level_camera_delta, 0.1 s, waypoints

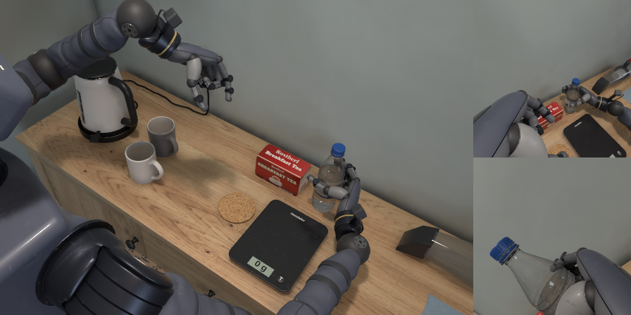R 253 788 723, -60 0 80, 80 -7 60, 78, tips 15 0 124, 21 92 126, 4 95 125, -12 95 122, -28 97 106. L -25 552 698, 31 81 -49, -78 -8 -62, 29, tips 15 -16 124, 16 -78 125, 6 -44 74, -10 -40 66, -22 -40 60. Camera 902, 2 72 69, 100 -3 0

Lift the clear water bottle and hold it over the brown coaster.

R492501512500500500471t500517500i500485500m500485500r500484500l500484503 L500499500500500500501t500500500i500500500m500499500r499500500l500500500
